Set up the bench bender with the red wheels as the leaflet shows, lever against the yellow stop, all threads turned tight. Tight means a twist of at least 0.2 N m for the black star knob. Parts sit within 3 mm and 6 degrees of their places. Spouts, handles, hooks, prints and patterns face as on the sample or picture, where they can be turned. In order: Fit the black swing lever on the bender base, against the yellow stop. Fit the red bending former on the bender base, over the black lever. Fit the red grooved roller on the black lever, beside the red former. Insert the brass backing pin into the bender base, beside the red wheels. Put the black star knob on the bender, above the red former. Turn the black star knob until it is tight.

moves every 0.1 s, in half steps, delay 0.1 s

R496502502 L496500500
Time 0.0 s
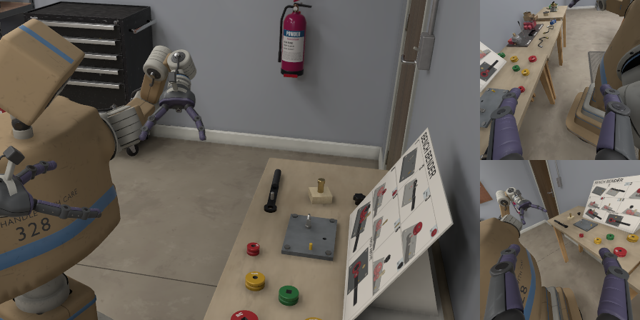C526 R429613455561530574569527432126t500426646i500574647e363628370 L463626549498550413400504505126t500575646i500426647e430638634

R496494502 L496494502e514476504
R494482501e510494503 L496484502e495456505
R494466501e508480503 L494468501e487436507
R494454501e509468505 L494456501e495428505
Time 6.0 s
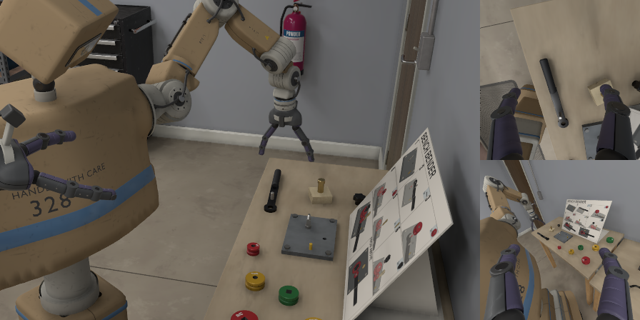C526 R446586428572530563557527423126t500426646i500574647e367603355 L537659598506599510595497468126t500575646i500426647e484555587

L489494561524474499500e539498474
L492494537514486500500e532502482
hold
hold
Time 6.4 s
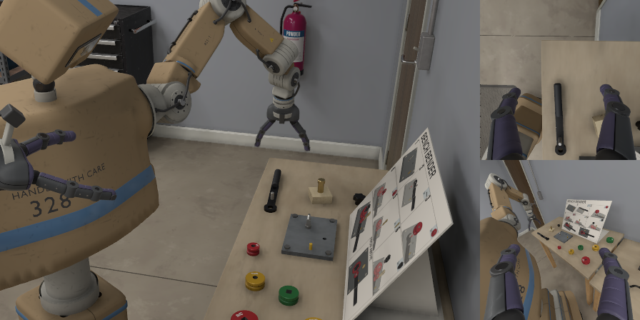C526 R446587428572530563557527423126t500426646i500574647e367603355 L535658609504597525599500484126t500575646i500426647e488553584

L496500502502500498500
hold
L496498500500500500500t500496500i500505500
L492500483t500488500i500512500
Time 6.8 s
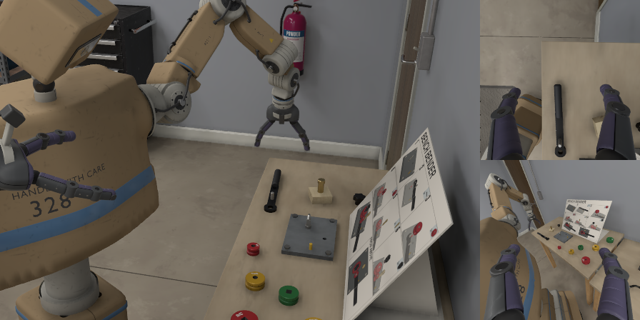C526 R446586428572530563557527423126t500426646i500574647e367603355 L535658609504597526599500484126t500574646i500426647e488553584

L488504464t500488500i500512500
L483508440t500490500i500511500
L477516423t500493500i500511500
L477526423t500495500i500511500
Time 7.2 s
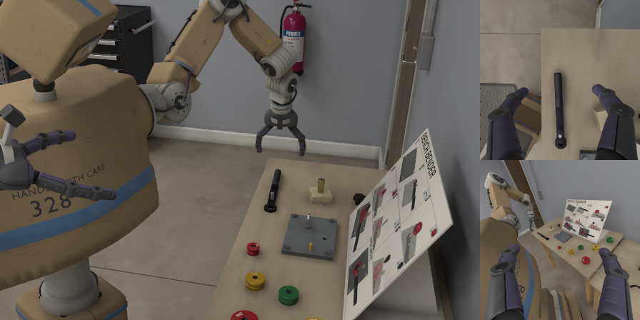C526 R446586428572530563557527423126t500426646i500574647e367603355 L533660599504597526599500485103t500560646i500441647e488552582

L481534437500500500500t500495500i500511500
L486538464t500494500i500511500
L493534489t500493500i500511500
L496520500t500492500i500511500
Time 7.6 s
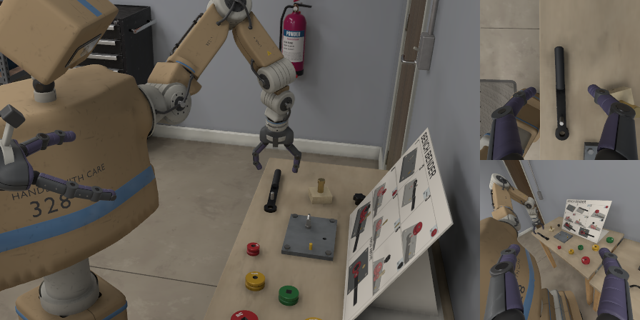C526 R446587427572530563557527423126t500426646i500574647e367603355 L530667588504596526599500485082t500553646i500454647e492554582

Lt500492500i500512500
Lt500492500i500512500
Lt500492500i500512500
Lt500492500i500506500
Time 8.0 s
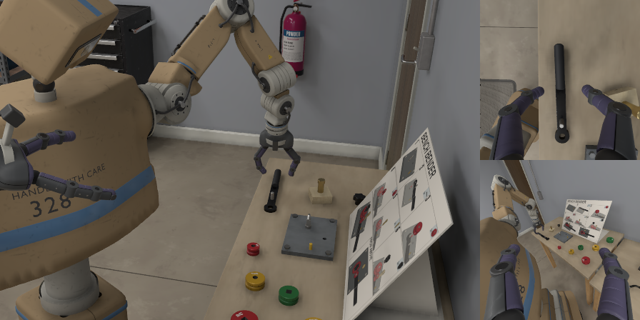C526 R446586428572530563557527423126t500426646i500574647e367603355 L530669588504597526599500485059t500543646i500468647e494556582

Lt500489500i500505500
L495498505t500488500
Lt500497499i500506499
Lt500489497i500519494
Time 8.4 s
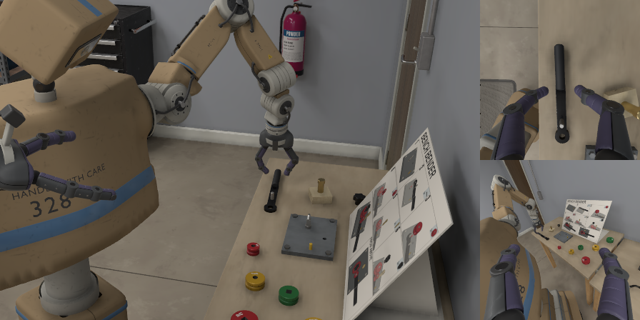C526 R446586428572530563557527423126t500426646i500574647e367603355 L530669588504597526599500485040t500530647i500474647e494556582

Lt500496499i500505499
Lt500488498i500511497
Lt500501502i500490503
L496502504t500502501i500490502
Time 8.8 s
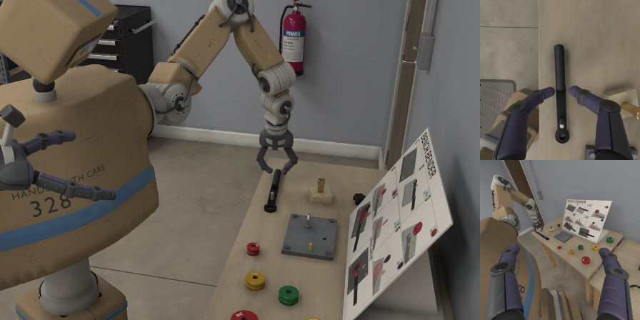C526 R446586428572530563557527423126t500426646i500574647e367603355 L530669588504597526599500485020t500522644i500485644e493556582

L496506504
L496508502t500502500
L496510502
L496510502
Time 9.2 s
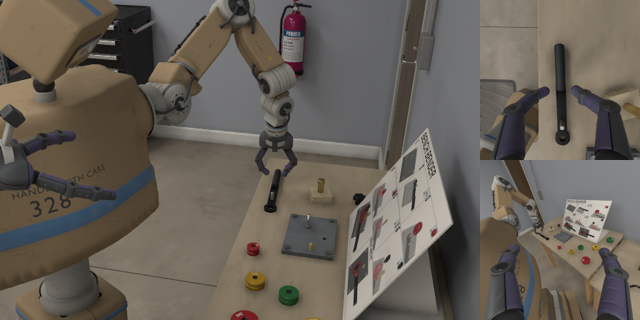C526 R446586428572530563557527423126t500426646i500574647e367603355 L530670588504597526599500485034t500526646i500475646e494557583

L496510502
L498510502
L498510502
L496510502
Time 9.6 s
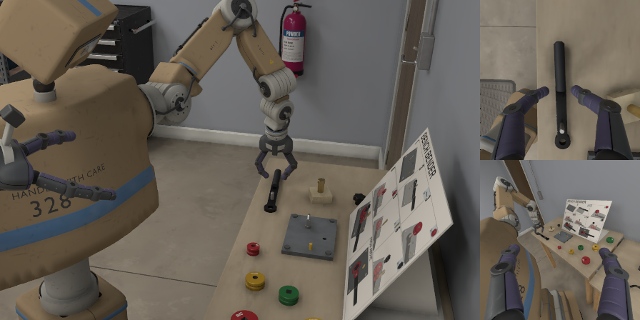C526 R446586428572530563557527423126t500426646i500574647e367603355 L530673588504597526599500485035t500526646i500475646e496558583

L496510504
L496510504
L496508502
L496508502
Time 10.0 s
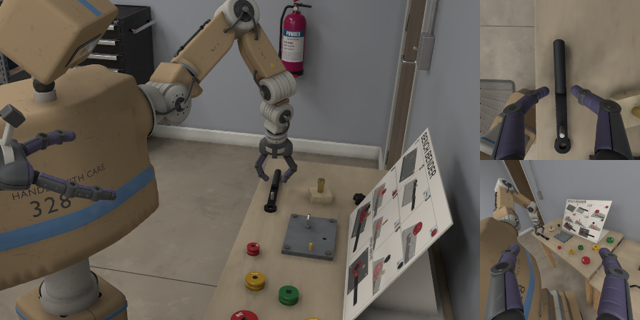C526 R446586428572530563557527423126t500426646i500574647e367603355 L530675588504597526599500485035t500526646i500475646e497560583

L498510502
L498512504
L496510504
L496510502
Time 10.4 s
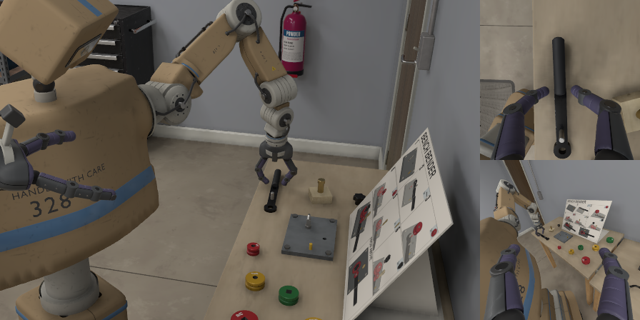C526 R446587428572530563557527423126t500426646i500574647e367603355 L530677588504597526599500485035t500526646i500475646e498562584

L496510502
L496510504
L496510504
R494502501 L496500502
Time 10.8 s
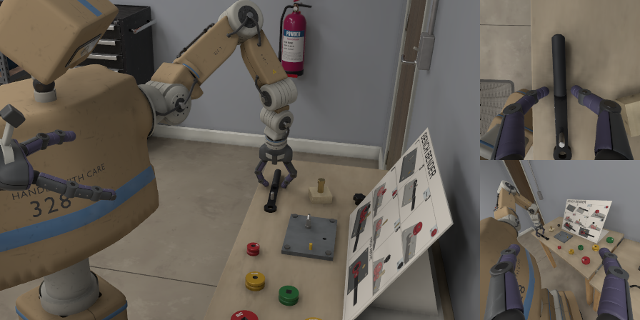C526 R446586428572530563557527423126t500426646i500574647e367603355 L530679588504597526599500485035t500526646i500475646e499564584

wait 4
Li500500501
hold
L498498504500502498500t500500501
L497496506t500497500i500504500
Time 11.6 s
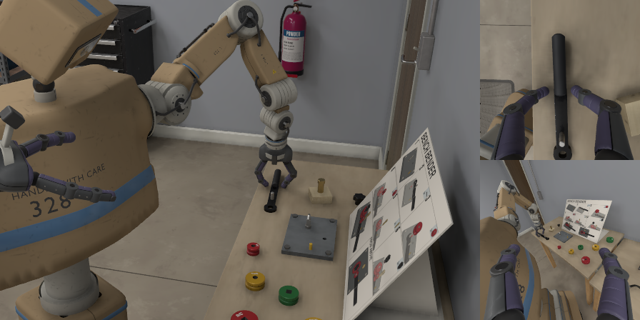C526 R446587427572530563557527423126t500426646i500574647e367603355 L530679588504597526599500485035t500526646i500474647e499564584

Lt500495500i500506500
Lt500494500i500506500
Lt500495500i500506500
Lt500495500i500506500
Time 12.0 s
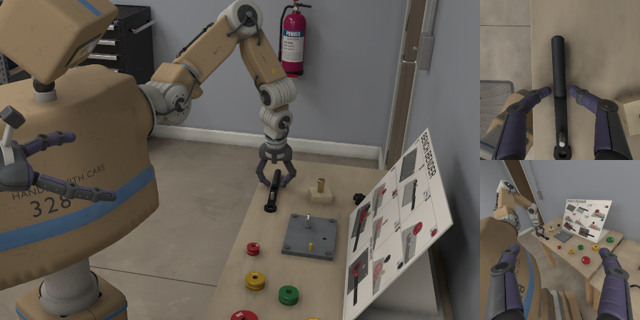C526 R446587428572530563557527423126t500426646i500574647e367603355 L530679588505597526599500484026t500522646i500479647e499563584

Lt500495500i500506500
Lt500495500i500506500
Lt500496498i500507497
Lt500484493i500525488
Lt500473485i500539475
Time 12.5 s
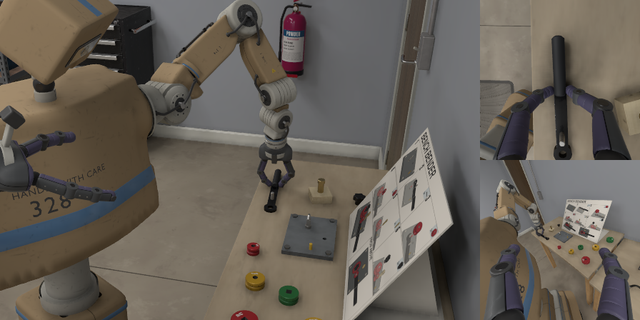C526 R446587428572530563557527423126t500426646i500574647e367603355 L530679588505597526599500484016t500517646i500484647e499563584

Lt500469482i500543470
L496482502t500469482i500543470
L496462502
R494498501 L496454498500488500500
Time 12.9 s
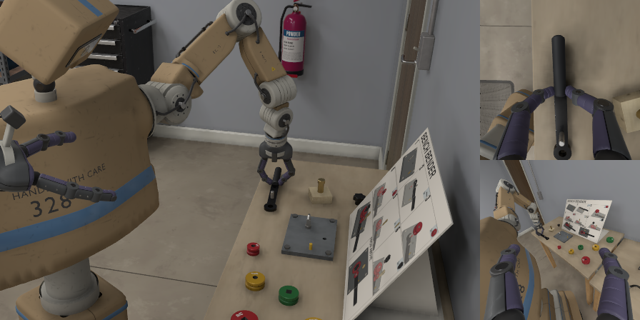C526 R446587428572530563557527423126t500426646i500574647e367603355 L530676588505597526599499484013t500515645i500486646e498562584

L497454492500472500500
L500462486500464500500
L502468480500462500500
L501472474500464500500
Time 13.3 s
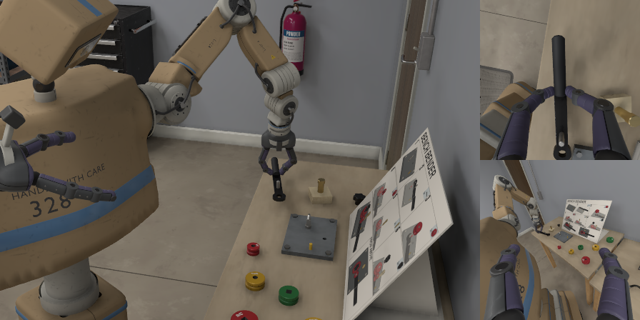C526 R446587428572530563557527423126t500426646i500574647e367603355 L530667585499597526600499505013t500515645i500486646e495557582

L501474470500464500500
L502476468500462500500
L500480468500462500500
L500482468500464500500
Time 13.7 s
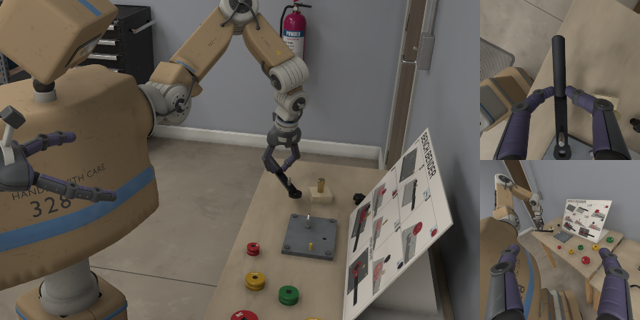C526 R446587428572530563557527423126t500426646i500574647e367603355 L531662578492597525594499533013t500515645i500486646e497556579

L502484466500464500500
L502484464500462500500
L500484464500462500500
L500486462498462500500
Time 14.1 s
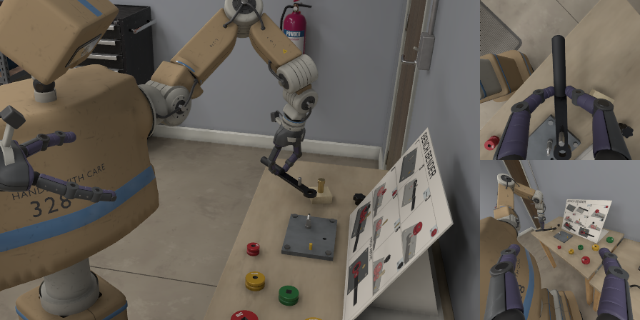C526 R446587428572530563557527423126t500426646i500574647e367603355 L532659569485597522581499558013t500515645i500486646e501556577

L501488460498462498500
L500488462500464498500
L500488462500464500500
L500488462500462500500
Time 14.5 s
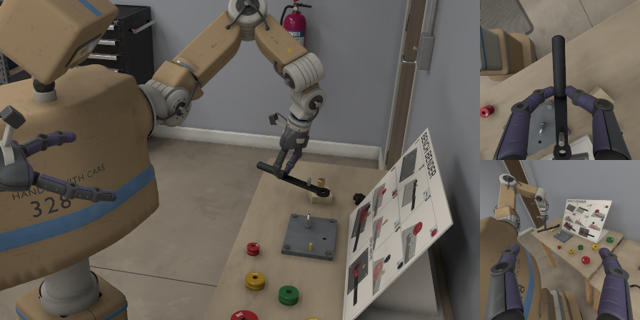C526 R446587428572530563557527423126t500426646i500574647e367603355 L533656560480597517561499579013t500515645i500486646e504558575

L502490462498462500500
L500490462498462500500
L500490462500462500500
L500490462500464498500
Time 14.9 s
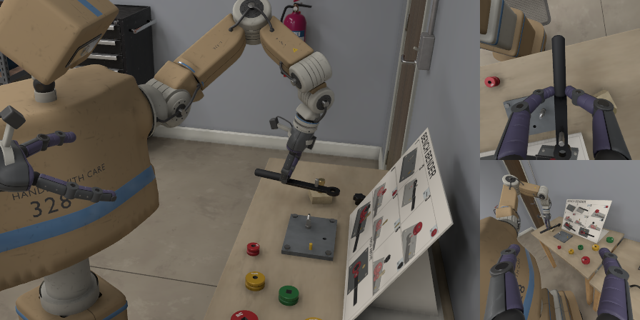C526 R446587428572530563557527423126t500426646i500574647e367603355 L534654551476597510536499593013t500515645i500486646e507559573

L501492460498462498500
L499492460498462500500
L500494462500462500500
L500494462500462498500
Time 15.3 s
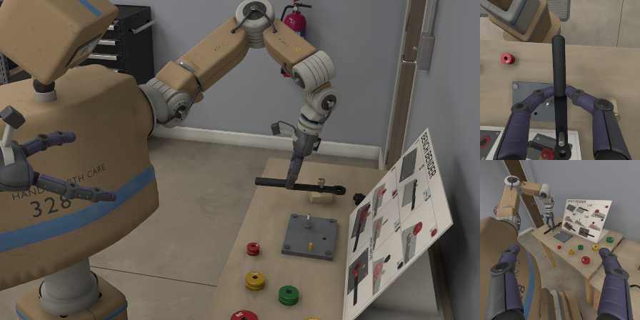C526 R446587428572530563557527423126t500426646i500574647e367603355 L536653541475597503508499600006t500512644i500489645e509561571

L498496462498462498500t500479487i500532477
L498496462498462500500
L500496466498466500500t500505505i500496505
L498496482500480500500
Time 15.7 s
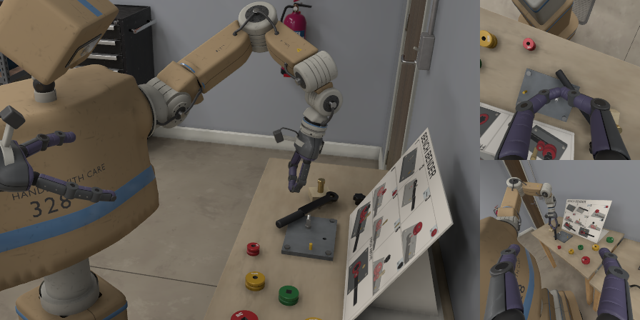C526 R446587428572530563557527423126t500426646i500574647e367603355 L537653531475597496480499598000t500507642i500496642e511563571

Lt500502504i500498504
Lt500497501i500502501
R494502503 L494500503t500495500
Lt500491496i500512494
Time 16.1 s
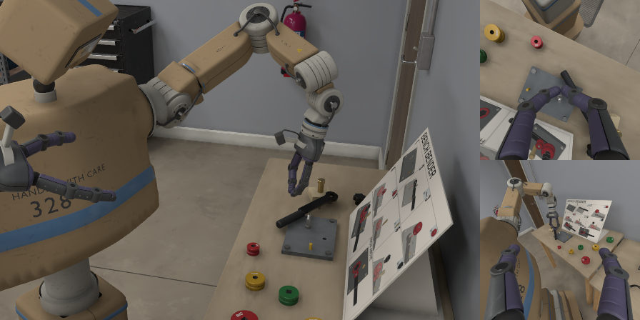C526 R446587428572530563557527423126t500426646i500574647e367603355 L537652530475597495475499597000t500509647i500494647e512564570

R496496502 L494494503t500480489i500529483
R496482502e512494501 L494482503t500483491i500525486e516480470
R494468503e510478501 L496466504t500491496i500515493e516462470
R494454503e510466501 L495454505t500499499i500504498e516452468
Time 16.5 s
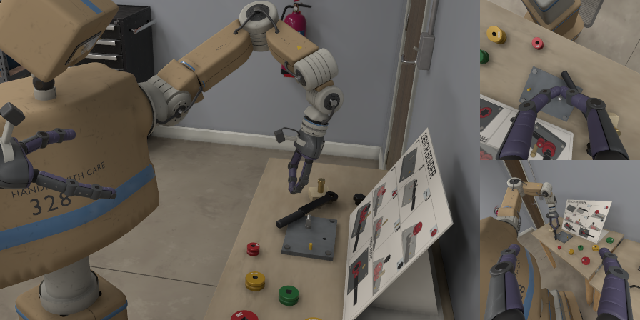C526 R446585427572530563557527423126t500426646i500574647e367602355 L537650529475597494475499597000t500506646i500496646e511563571

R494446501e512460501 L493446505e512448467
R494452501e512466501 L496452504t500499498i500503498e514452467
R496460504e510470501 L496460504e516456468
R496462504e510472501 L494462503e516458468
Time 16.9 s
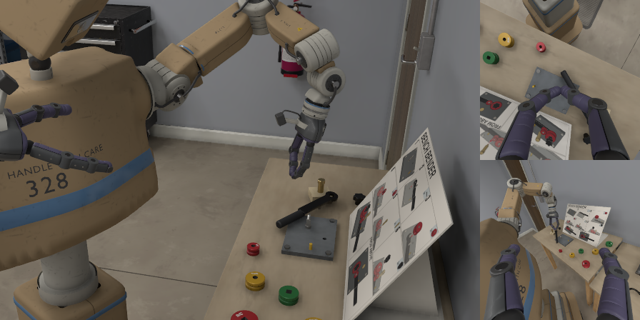C526 R446574427572530563557527423126t500426646i500574647e367592355 L537640530476597494475499597000t500508645i500495646e511553570

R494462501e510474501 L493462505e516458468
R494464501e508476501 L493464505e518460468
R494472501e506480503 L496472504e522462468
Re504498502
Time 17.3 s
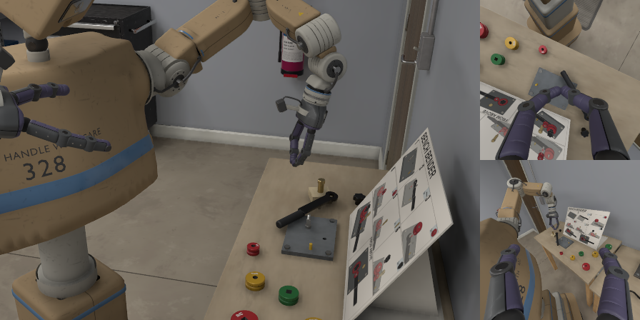C526 R446567427572530563557527423126t500426646i500574647e367584356 L537632530475597495475499597000t500509645i500495646e511544570

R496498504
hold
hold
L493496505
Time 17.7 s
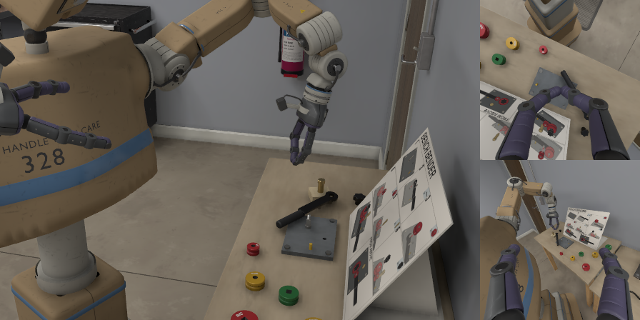C526 R446566428572530563557527423126t500426646i500574647e366582356 L537632529475597495475499597000t500509645i500495646e512542570

B500501501
B500505506
B499513514
B499522524
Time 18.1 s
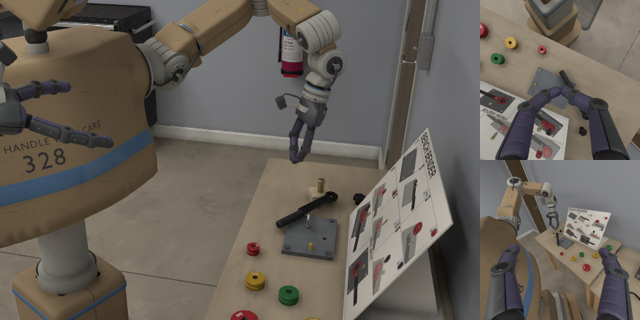C526 R447566428571529564558527423126t500426646i500574647e368582356 L537631532476597494474499597000t500509645i500495646e511542572

B498531533
B498538542
B497545549
B495551556
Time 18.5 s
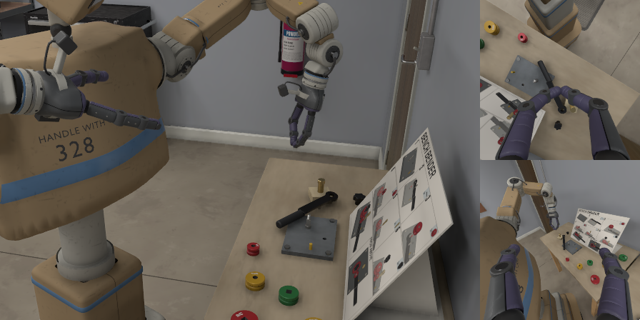C526 R462566446563530572566527430126t500426646i500574647e389582363 L539631558477597491464499593000t500509645i500495646e511542591

B495556561
B495560565
B494563569
L504500498 B494565571
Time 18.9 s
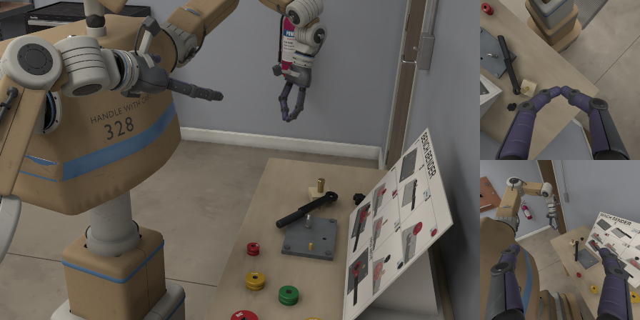C526 R482566478549529582579527444126t500426646i500574647e425583382 L536631603479597487447499584000t500509645i500495646e504542627

B495565570
Lt500498499 B495565570
B495562568
B495558563
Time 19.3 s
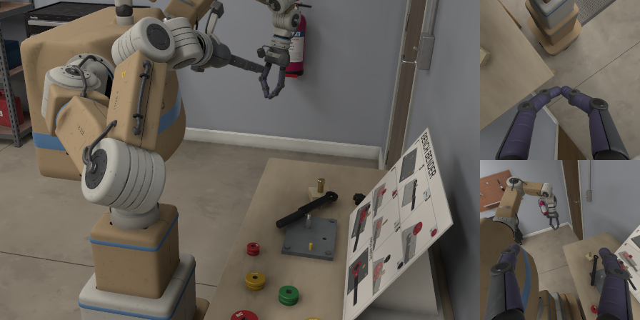C526 R498566519530530591588527462126t500426646i500574647e463583413 L525632652482597483430499571000t500509645i500495646e488542668

B496554559
B496548552
B497543546
R491498495 B497535538
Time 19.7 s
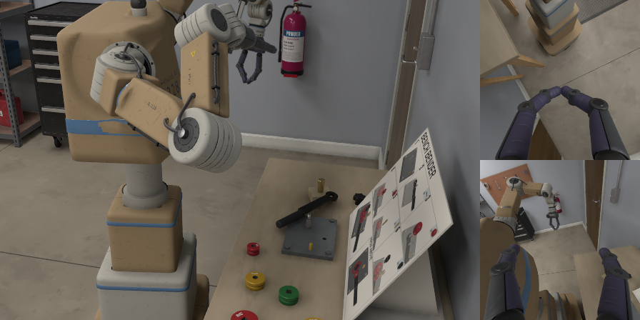C526 R505566552514530595594527478126t500426646i500574647e488583443 L508632689485597480418499558000t500509645i500495646e467542699

B497526528
B498518519
B499509510
hold
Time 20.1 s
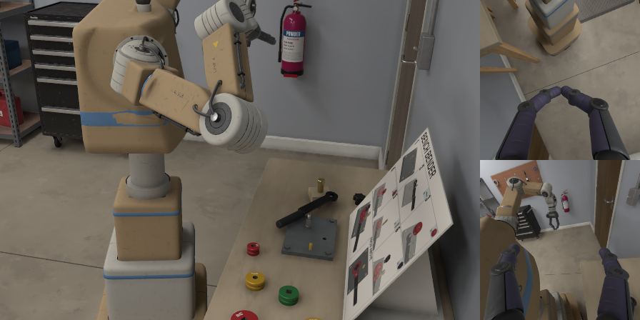C526 R505566568506530595595527485126t500426646i500574647e498583460 L497632705487597479414499551000t500509645i500495646e452542714

hold
hold
hold
hold
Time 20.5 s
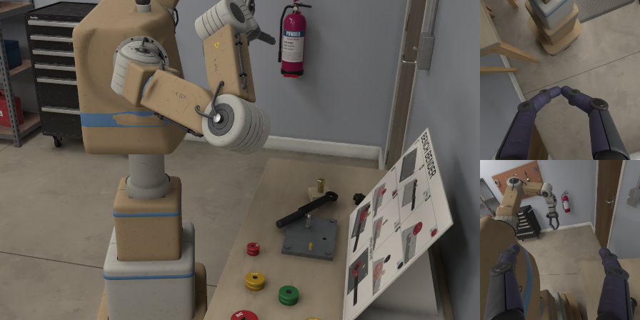C526 R505566568506529595595527486126t500426646i500574647e499583461 L497631704487597479414499551000t500509645i500495646e451542715

hold
hold
R496500498 L494498497
R496502498500500502500
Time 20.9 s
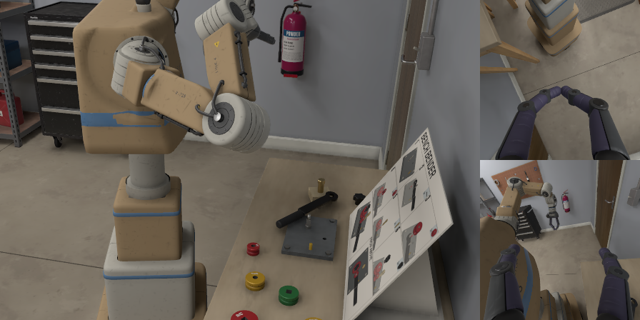C526 R505566568506530595595527486126t500426646i500574647e499583461 L497631704487597479414499551000t500509645i500495646e451542715

R498504502499502508500
R502508504498506518500
R505514509497510528500e509500509
R509522513497514540500e509498509
